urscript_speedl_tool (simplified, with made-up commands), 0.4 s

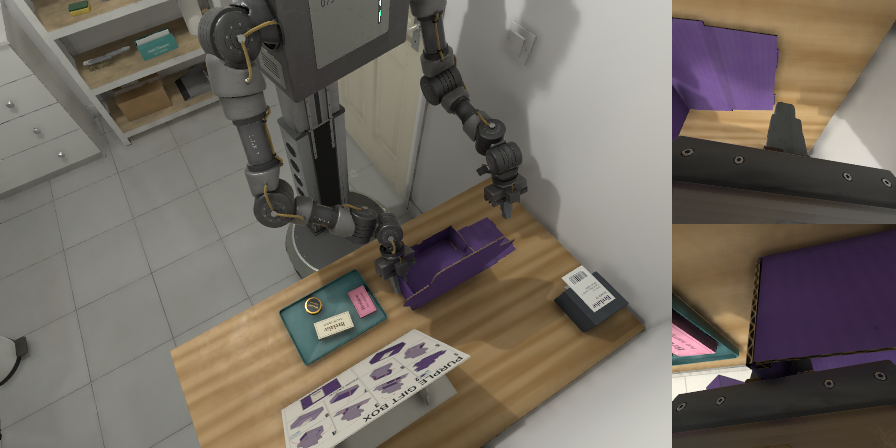R 122 1089 428, 19 87 -46, 87 7 49, 13. L 458 1032 635, 25 92 -30, 92 -13 38, 0. Base. Camera 1851, -5 86 51, 100 6 0

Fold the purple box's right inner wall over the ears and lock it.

right: speedl(in_tool([0.000, 0.001, 0.001, 0.00, 0.00, 0.00]), a=5)
right: rq_move(229)
left: speedl(in_tool([0.036, 0.004, 0.109, 0.14, -0.15, -0.32]), a=5)
left: rq_move(255)
set_base([0.000, 0.000, 0.000])
